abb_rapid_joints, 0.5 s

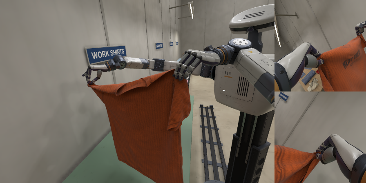R joints 101 45 -88 60 -122 31 -145, 832 -380 638, 64 -2 -77, 77 -3 64, 0, tips 15 31 123, 21 45 124, 3 43 124, -12 47 121, -28 88 110. L joints 85 26 -54 132 24 -101 74, 510 24 682, 67 -25 -70, -72 0 -70, 0, tips 14 -40 125, 22 -51 126, 5 -50 126, -12 -47 122, -27 -49 109. Torso joints 901. Base. Camera 804 400 795, -31 -89 -33, -93 36 -11
T_ROB_R: MoveAbsJ [101.1,45.0,-88.1,59.9,-122.5,30.8,-145.2], vmax, fine, tool0;
T_ROB_R: g_MoveTo 0.0;
T_ROB_R: Set_thumb [15.1,31.3,123.0];
T_ROB_R: Set_index [21.2,45.4,124.0];
T_ROB_R: Set_middle [3.4,42.8,123.6];
T_ROB_R: Set_ring [-12.4,46.9,121.3];
T_ROB_R: Set_little [-27.6,87.5,109.7];
T_ROB_L: MoveAbsJ [85.4,25.7,-54.4,131.7,24.0,-100.8,73.8], vmax, fine, tool0;
T_ROB_L: g_MoveTo 0.0;
T_ROB_L: Set_thumb [14.5,-40.5,124.9];
T_ROB_L: Set_index [22.1,-51.0,125.9];
T_ROB_L: Set_middle [4.8,-50.0,126.1];
T_ROB_L: Set_ring [-12.5,-47.0,121.9];
T_ROB_L: Set_little [-27.2,-49.2,108.7];
Set_torso [901.3];
Set_base [0.0,0.0,0.0];

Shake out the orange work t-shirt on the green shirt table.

T_ROB_R: MoveAbsJ [110.6,46.2,-85.8,56.4,-110.6,39.4,-159.6], vmax, fine, tool0;
T_ROB_R: Set_thumb [18.8,57.7,112.2];
T_ROB_R: Set_index [19.1,30.3,115.7];
T_ROB_R: Set_middle [4.9,37.9,120.8];
T_ROB_R: Set_ring [-12.4,47.2,121.1];
T_ROB_R: Set_little [-27.2,88.8,109.7];
T_ROB_L: MoveAbsJ [100.8,14.5,-48.8,121.3,33.6,-110.4,71.6], vmax, fine, tool0;
T_ROB_L: Set_thumb [19.0,-75.0,106.7];
T_ROB_L: Set_index [18.6,-30.4,116.2];
T_ROB_L: Set_middle [4.9,-39.3,120.2];
T_ROB_L: Set_ring [-12.4,-47.7,121.9];
T_ROB_L: Set_little [-27.1,-49.7,109.2];
Set_torso [899.0];
Set_base [0.2,0.3,0.0];
